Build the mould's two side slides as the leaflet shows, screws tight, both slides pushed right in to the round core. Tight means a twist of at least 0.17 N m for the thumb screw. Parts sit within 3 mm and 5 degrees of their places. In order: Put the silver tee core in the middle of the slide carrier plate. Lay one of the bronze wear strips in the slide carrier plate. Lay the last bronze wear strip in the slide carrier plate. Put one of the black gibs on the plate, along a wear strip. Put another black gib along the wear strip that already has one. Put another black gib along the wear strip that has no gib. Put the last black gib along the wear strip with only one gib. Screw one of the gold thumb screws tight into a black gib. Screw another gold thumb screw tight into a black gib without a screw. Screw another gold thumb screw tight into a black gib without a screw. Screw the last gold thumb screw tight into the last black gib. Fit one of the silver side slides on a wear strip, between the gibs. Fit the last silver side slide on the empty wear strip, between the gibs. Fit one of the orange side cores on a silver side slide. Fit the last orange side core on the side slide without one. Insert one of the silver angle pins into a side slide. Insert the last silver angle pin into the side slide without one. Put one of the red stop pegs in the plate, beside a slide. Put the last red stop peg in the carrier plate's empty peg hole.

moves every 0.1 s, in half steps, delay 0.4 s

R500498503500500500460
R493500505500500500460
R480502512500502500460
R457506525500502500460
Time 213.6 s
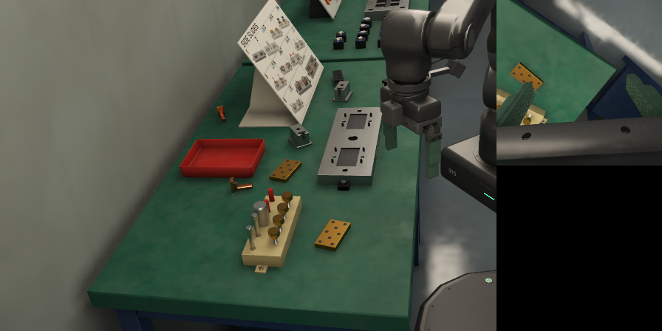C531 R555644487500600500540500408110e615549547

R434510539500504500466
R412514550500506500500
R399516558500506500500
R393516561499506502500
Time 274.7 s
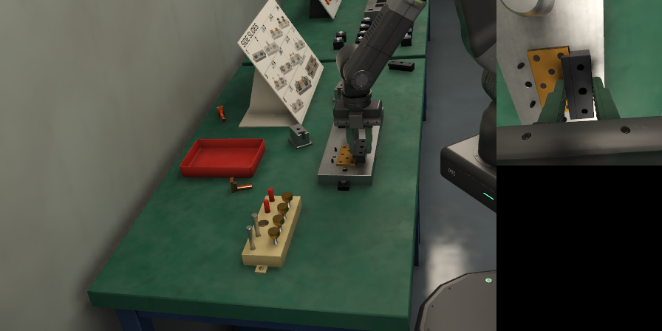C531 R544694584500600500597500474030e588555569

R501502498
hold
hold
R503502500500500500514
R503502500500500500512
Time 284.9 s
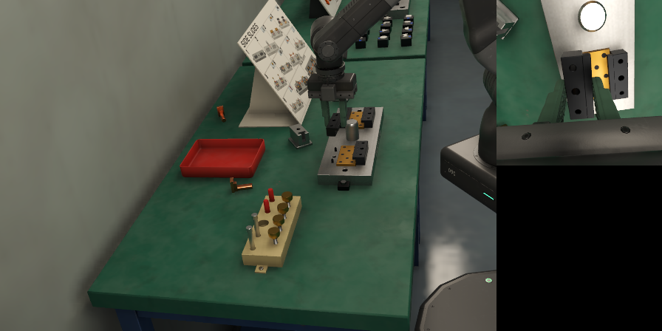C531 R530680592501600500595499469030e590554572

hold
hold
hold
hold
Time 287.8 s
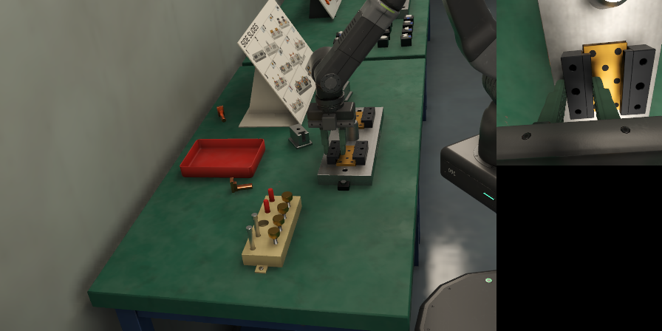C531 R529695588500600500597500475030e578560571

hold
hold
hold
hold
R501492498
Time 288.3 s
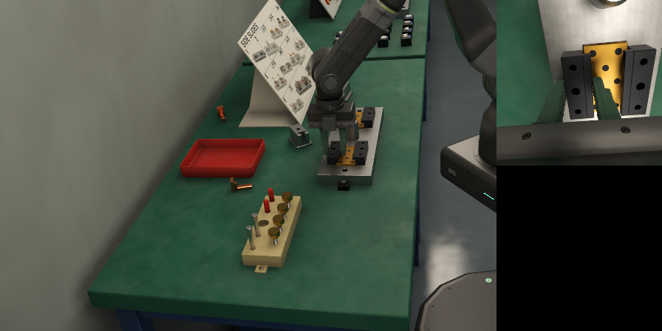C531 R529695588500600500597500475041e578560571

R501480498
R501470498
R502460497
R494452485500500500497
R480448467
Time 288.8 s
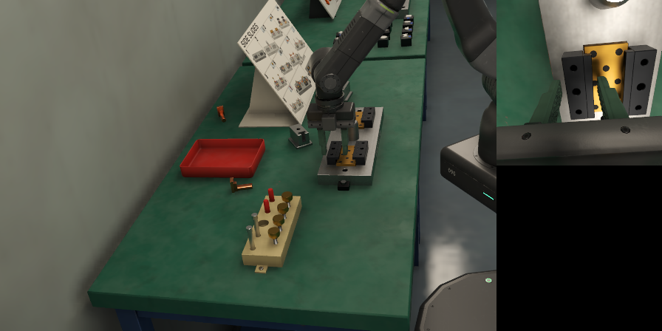C531 R529694588500600500597500475042e578560571

R464450442
R452458419
R442468406
R438478401
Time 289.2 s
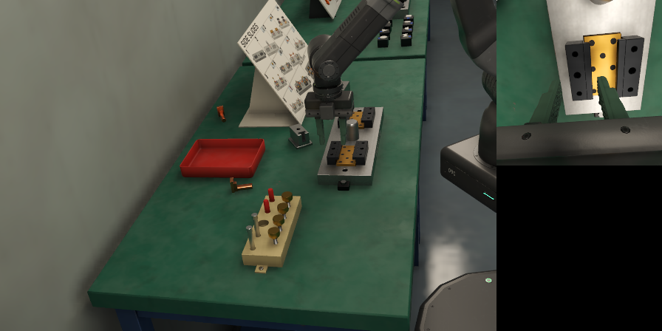C531 R527685586500600500597500475042e584556570

R437486399
R437492399
R442504406
R449518416
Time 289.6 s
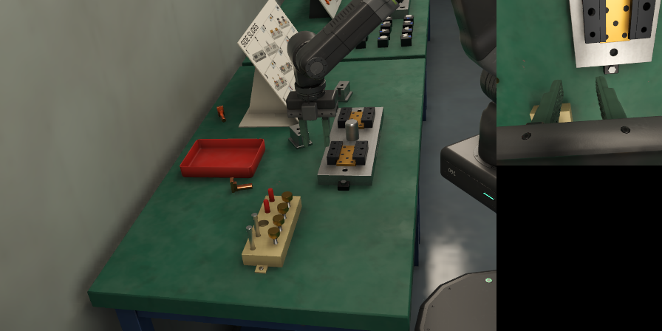C531 R516677568500600501597500475039e585556564

R461528436
R477536461
R490536484
R498530496
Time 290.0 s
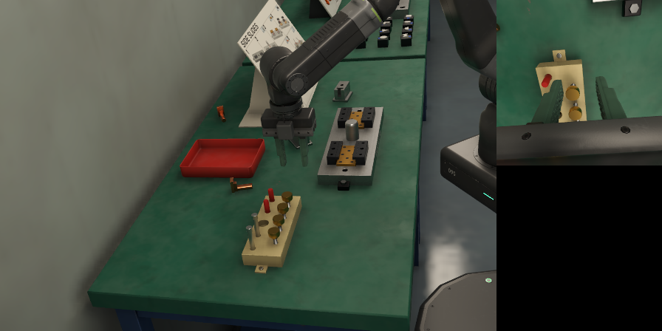C531 R502676547500600501597500475039e577562554

R501516498
R503506500
hold
hold
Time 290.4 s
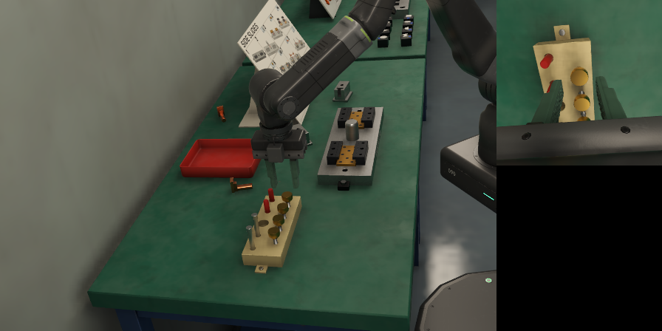C531 R497684540500600501597500475039e569568548

hold
R502508501
R502518501
R502522501
R502520501
R502516501
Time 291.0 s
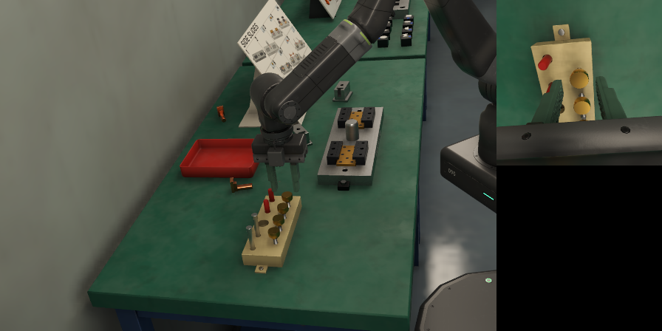C531 R497686540500600500597500475039e568569548

R503510500
hold
hold
R502498501500500500461
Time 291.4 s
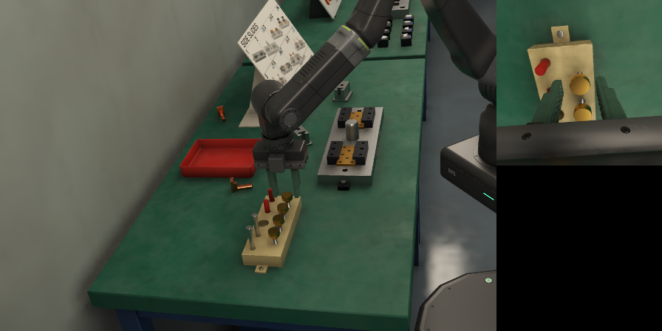C531 R497690540500600500597500475039e566570547

hold
hold
hold
hold
hold
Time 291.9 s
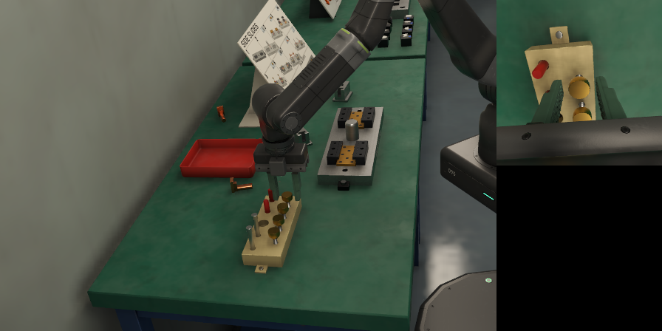C531 R497692540500600500597500475039e565571547

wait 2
R503490500
R502480501
R502472501
R502468501
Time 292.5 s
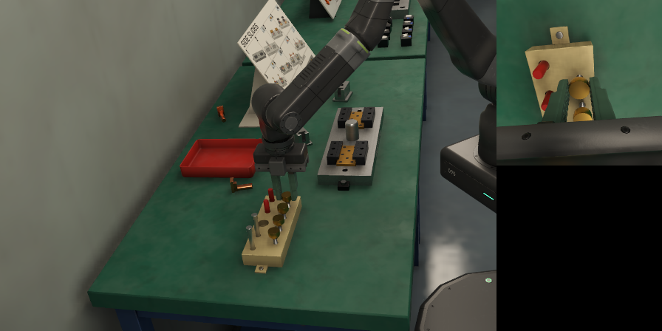C531 R497692540500600500597500475024e565571547

R505462504500496500500
R509456512500488500500
R521452532500472500500
R534452554500454500500
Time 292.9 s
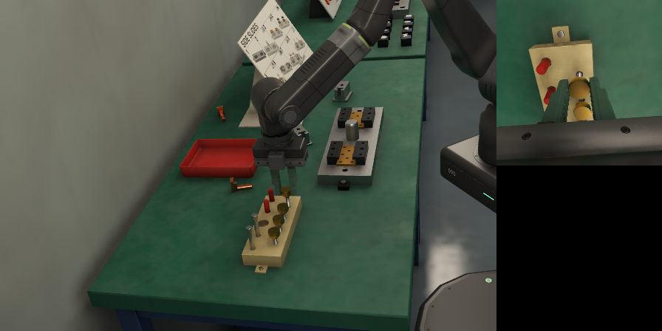C531 R497687540500600500597500475024e567570548

R548458575500436500500
R556466590500420500500
R561474597500412500500
R563482601500410500500
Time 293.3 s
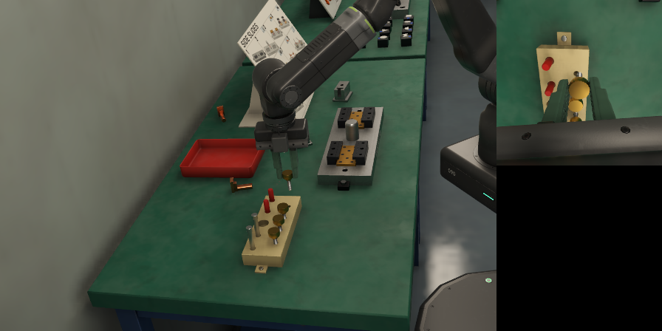C531 R500678545500600500600500491024e573565551

R563492601503410500500
R561500597503412500500
R554510583500424500500
R545522569500438500500
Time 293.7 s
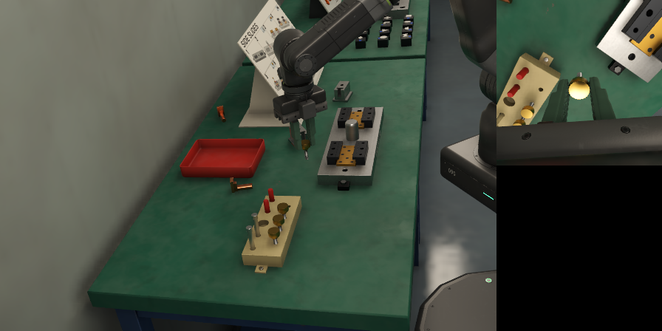C531 R512671564500600500587501549024e584557560

R529532543503458500500
R517536524503476500500
R508532509
R503522502500498500500
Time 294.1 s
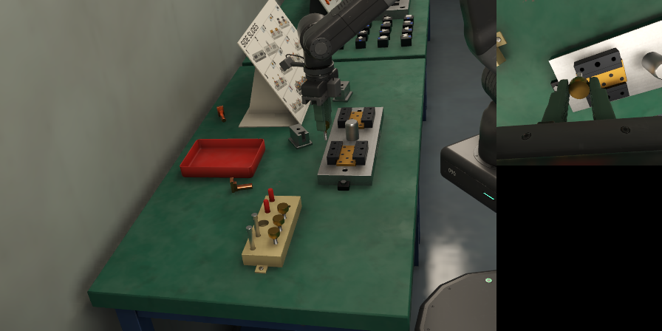C531 R525673584499600499544501590024e593553568

R500510500
hold
hold
hold
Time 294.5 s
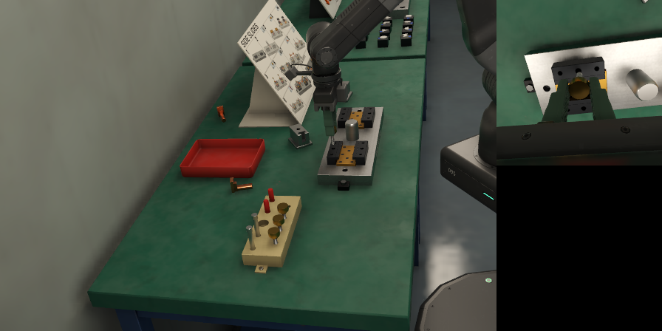C531 R528680589500600500529500596024e590554571

R502502497
R502506497
R502506497
R501506498
R501506498
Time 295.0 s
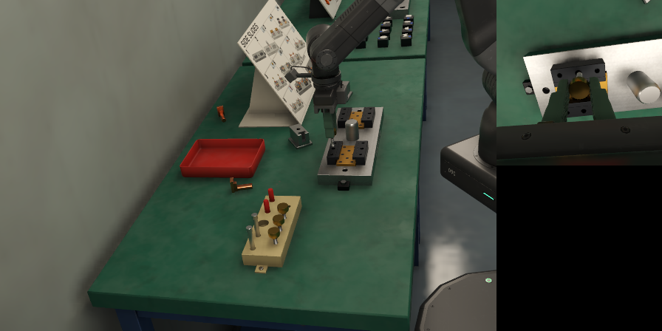C531 R528681589500600500529500596024e589554571

R503506500
R503504500
hold
hold
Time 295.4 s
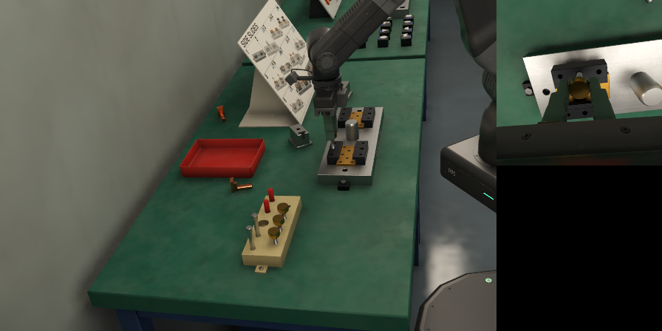C531 R528683588500600500529500596024e587555571

hold
R503508500
R503516500
R501518498
R501516498
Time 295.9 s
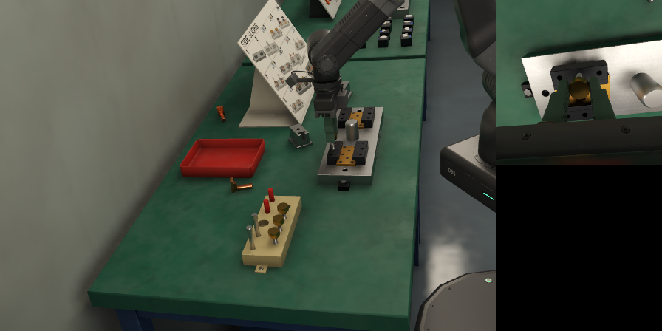C531 R528684588500600500529500596024e586555571

R503512500
R502508501
hold
hold
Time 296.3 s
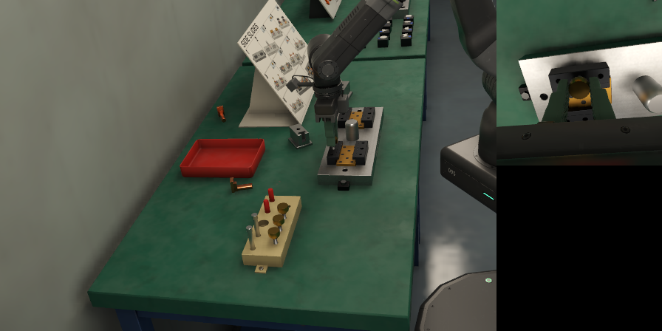C531 R528687588500600500529500596024e584556571

R501502498500550500500
R501502498500600500500
R501502498500616500500
R501502498500618500500
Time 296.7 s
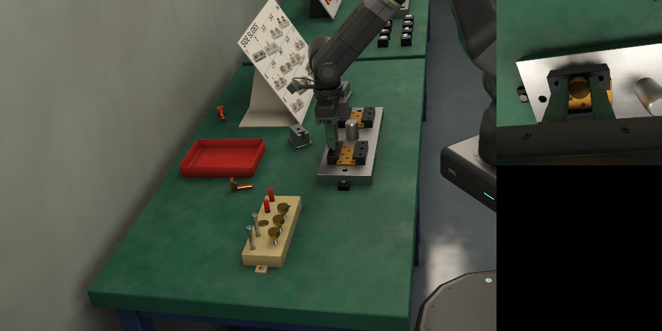C531 R528688588500600500529500596024e583557571

R501502498500620500500
R501502498500620500500
R501502498500618500500
R501502498500618500500
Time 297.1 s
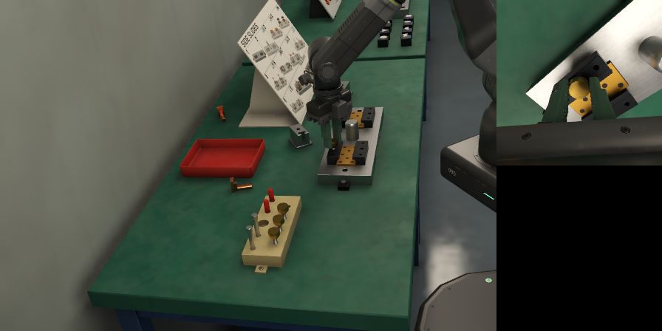C531 R528688588500600500583500556024e583557571

R501502498500620500500
R501502498499620502500
R501502498500620500500
R501502498500620500500
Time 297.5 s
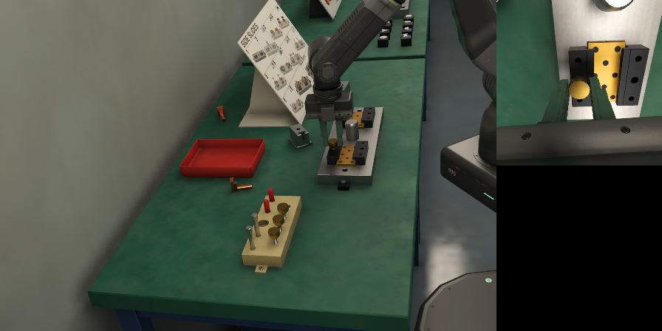C531 R528688588500600500596500470024e583557571

R501502498500618500500
R501502498500618500500
R501502498500620500500
R501500498500620500500
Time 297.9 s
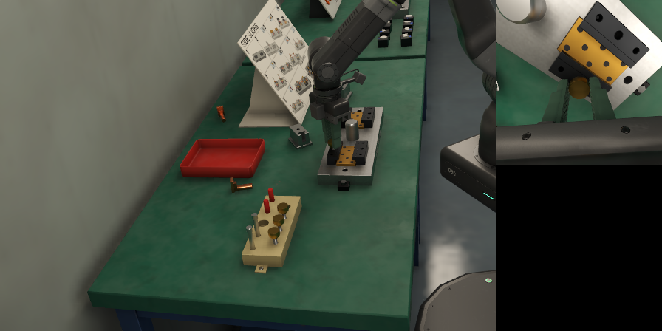C531 R528688588500600500536500407024e583557571

R501500498500620500500
R501500498500618500500
R501500498500618500500
R501500498500618500500
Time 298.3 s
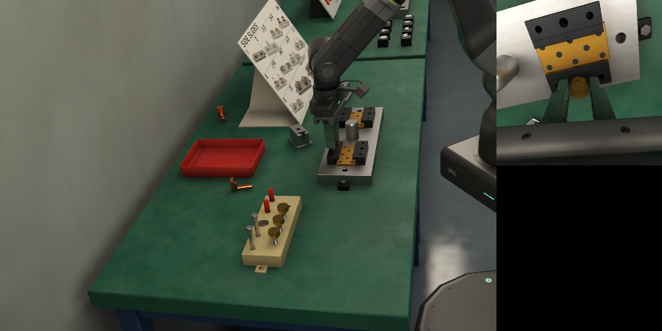C531 R528688588500600500451500413024e583557571

R501500498500618500500
R501500498500618500500
R501500498500618500500
R501500498500618500500
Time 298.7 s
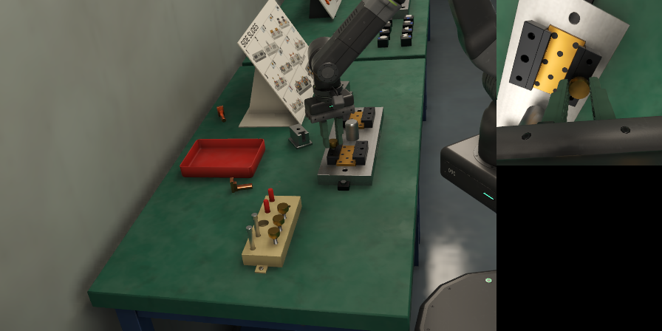C531 R528688588500600500401500484024e583557571

R501500498500618500500
R501500498500610500500
R501500498500568500500
R501500498500524500500
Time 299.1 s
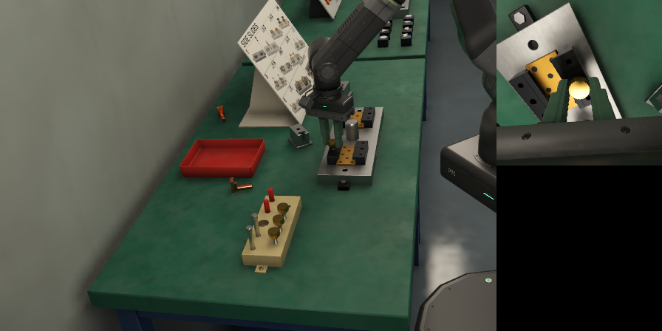C531 R528688588500600500426500567024e583557571

hold
hold
R501500498500500500514
R501500498500500500509
